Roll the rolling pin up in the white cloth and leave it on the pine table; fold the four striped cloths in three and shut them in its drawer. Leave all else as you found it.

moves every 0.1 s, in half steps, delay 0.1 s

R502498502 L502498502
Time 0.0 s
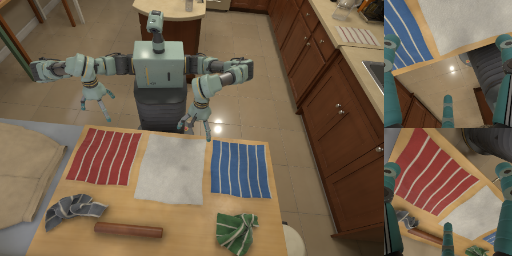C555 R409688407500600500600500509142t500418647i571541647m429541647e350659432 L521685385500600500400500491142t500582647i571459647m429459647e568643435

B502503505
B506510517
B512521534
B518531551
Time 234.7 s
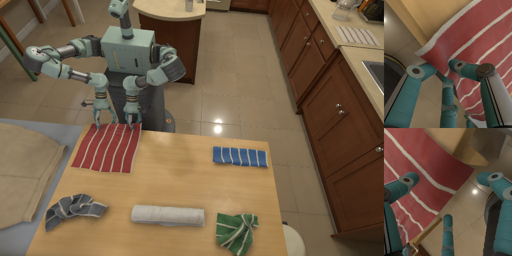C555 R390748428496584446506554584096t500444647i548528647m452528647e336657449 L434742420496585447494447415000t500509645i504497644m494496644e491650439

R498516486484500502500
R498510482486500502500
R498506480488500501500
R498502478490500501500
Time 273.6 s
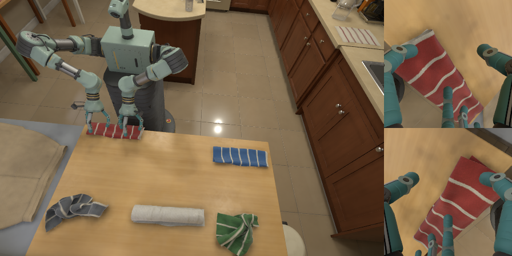C555 R388731411496585447507553585097t500444647i550530647m451528647e333644457 L433731408496585447494447415097t500556647i549471646m452472647e494643443

hold
Ri499499500 L500496502
hold
hold
B497499500
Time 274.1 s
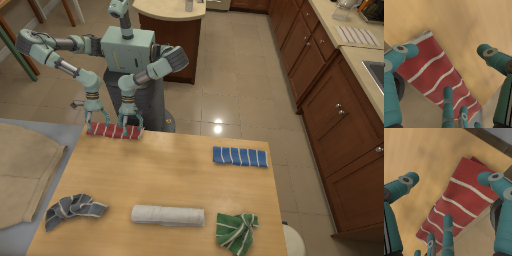C555 R388730411496585447507553585096t500444647i549528647m451528647e333642458 L433730407496585447494447415096t500556647i549472647m452472647e494641444

B487496500
B472492501
B458487501
B447483501
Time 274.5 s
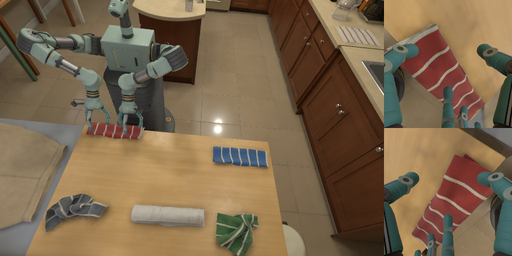C555 R387730419496585448506552585096t500444647i549528647m451528647e331642467 L432730416496585448494448415096t500556647i549472647m452472647e492641454

B441481501
B438481501
B441482501
B447484501
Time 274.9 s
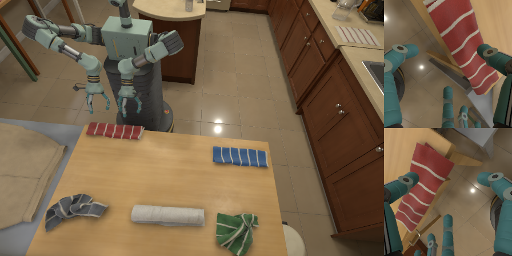C555 R381729446496585447506553585096t500444647i549528647m451528647e326642492 L426729442497585447494447416096t500556647i549472647m452472647e487641479

R502500496 B458487501
R502500496500500500500 B470491501
B485495501
hold
